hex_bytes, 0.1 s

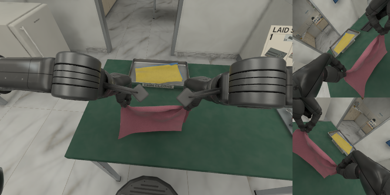R 131 349 243, 0 100 -1, -22 1 98, 0, tips 16 42 125, 23 47 124, 6 50 127, -10 43 56, -22 42 51. L -71 350 260, -1 100 0, -28 0 -96, 0, tips 17 -39 125, 24 -51 126, 6 -45 124, -10 -43 56, -22 -42 51. Base. Head 6 49. Camera 516, 0 78 62, 100 0 0

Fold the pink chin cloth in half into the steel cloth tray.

7F482B841800800800FFF8008008008008008008008008008008008008008008007FC7D5842800800800FFF800800800800800800800800800800800800800800800800800800800800
